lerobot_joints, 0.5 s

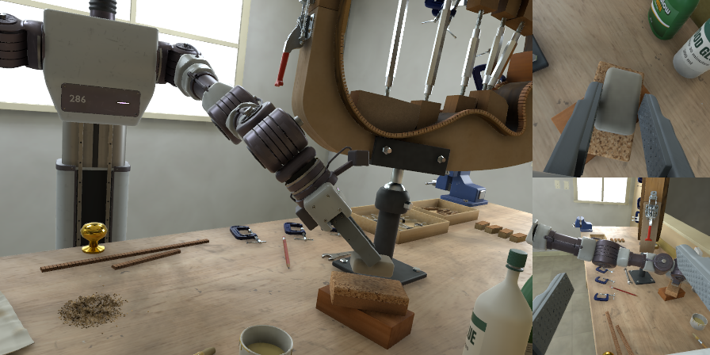R joints 62 66 -19 111 -48 51 -109, 435 -188 477, 6 100 -7, 94 -3 34, 104. L joints 70 10 -47 32 -5 -81 -98, 791 334 109, 36 64 -68, 87 -49 -1, 36. Torso joints 739. Camera 1219 -80 326, -87 45 -20, 43 89 12
{"right_j1.pos": 62.3, "right_j2.pos": 66.1, "right_j3.pos": -18.6, "right_j4.pos": 110.6, "right_j5.pos": -47.9, "right_j6.pos": 51.1, "right_j7.pos": -108.8, "right_grip.pos": 100, "left_j1.pos": 70.2, "left_j2.pos": 9.7, "left_j3.pos": -46.6, "left_j4.pos": 32.5, "left_j5.pos": -4.6, "left_j6.pos": -80.5, "left_j7.pos": -98.0, "left_grip.pos": 34, "t1.pos": 739.2}

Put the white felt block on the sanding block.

{"right_j1.pos": 62.4, "right_j2.pos": 66.1, "right_j3.pos": -18.7, "right_j4.pos": 110.6, "right_j5.pos": -48.0, "right_j6.pos": 51.1, "right_j7.pos": -108.8, "right_grip.pos": 100, "left_j1.pos": 70.1, "left_j2.pos": 9.9, "left_j3.pos": -46.9, "left_j4.pos": 32.9, "left_j5.pos": -4.5, "left_j6.pos": -80.6, "left_j7.pos": -97.5, "left_grip.pos": 32, "t1.pos": 739.2}
